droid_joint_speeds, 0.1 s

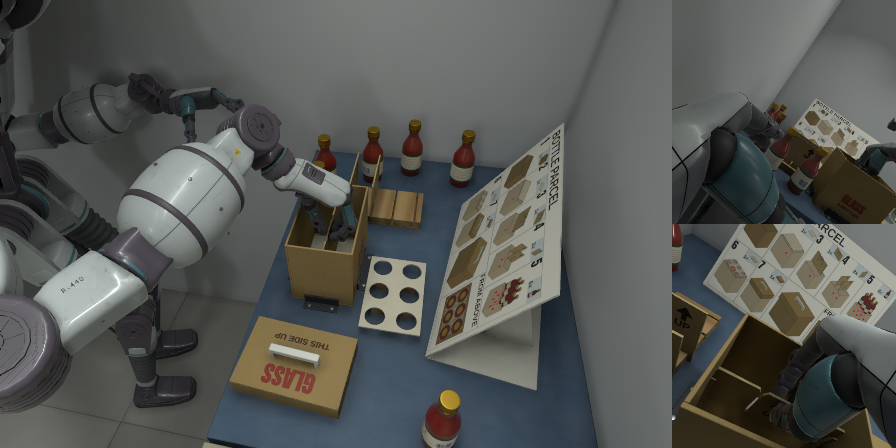R joints 50 61 -49 123 27 -87 78, 617 -327 124, 4 -2 -100, 90 -44 5, 5, tips 21 43 153, 30 68 155, 6 70 154. L joints -19 5 0 138 66 -38 11, 407 46 144, 29 -91 -28, -94 -23 -24, 119, tips 21 13 152, 30 -130 154, 6 -130 154. Torso joints 540. Camera 528 -943 776, 11 69 -72, 98 -20 -3

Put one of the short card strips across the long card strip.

[0.00, 0.00, 0.00, 0.00, 0.00, 0.00, 0.00, 0.88, 0.000, 0.000, 0.000, 0.000, 0.000, 0.000, 0.000, 0.016, -0.001, 0.00, 0.00, 0.00, 0.00, 0.00, 0.00, 0.00, 0.00, 0.000, 0.000, 0.000, 0.000, 0.000, 0.000, 0.000, 0.000, 0.000, 0.000]
